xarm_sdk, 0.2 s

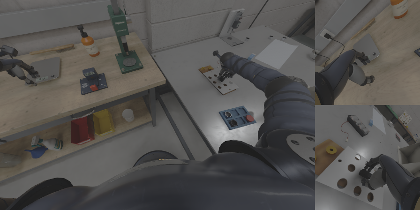R 593 -595 790, 0 0 -100, 23 -97 0, 32, tips 15 23 124, 24 70 125, 6 70 125, -10 40 66, -21 40 59. L 594 503 984, 0 0 -100, -96 -26 0, 45, tips 15 -17 124, 23 -76 125, 6 -77 126, -10 -40 66, -22 -39 59. Base. Camera 117 -13 1357, 51 -10 -86, -19 -98 0
right.set_servo_cartesian([593.2, -594.7, 789.6, 180.0, 0.1, 13.5])
right.set_gripper_position(281)
right.move_thumb(15.0, 23.1, 124.0)
right.move_index(23.6, 70.0, 125.2)
right.move_middle(5.9, 69.6, 125.0)
right.move_ring(-9.5, 40.4, 65.9)
right.move_little(-21.0, 39.6, 59.1)
left.set_servo_cartesian([593.5, 503.4, 984.0, 179.9, -0.1, -74.8])
left.set_gripper_position(395)
left.move_thumb(14.9, -16.9, 124.5)
left.move_index(23.4, -76.5, 125.4)
left.move_middle(6.1, -76.6, 125.6)
left.move_ring(-9.8, -40.4, 66.1)
left.move_little(-21.5, -39.4, 59.4)
base.move(0.0, 0.0, 0.0)

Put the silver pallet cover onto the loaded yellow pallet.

right.set_servo_cartesian([593.2, -594.7, 789.7, 180.0, 0.1, 13.5])
right.set_gripper_position(222)
right.move_thumb(15.0, 26.1, 124.0)
right.move_index(23.6, 66.0, 125.2)
right.move_middle(5.9, 65.6, 125.0)
right.move_ring(-9.5, 40.3, 65.9)
right.move_little(-21.5, 39.5, 58.3)
left.set_servo_cartesian([593.6, 503.5, 983.9, 179.9, -0.1, -74.8])
left.move_thumb(15.2, -16.2, 124.5)
left.move_ring(-9.8, -40.4, 65.6)
left.move_little(-20.9, -39.4, 58.8)
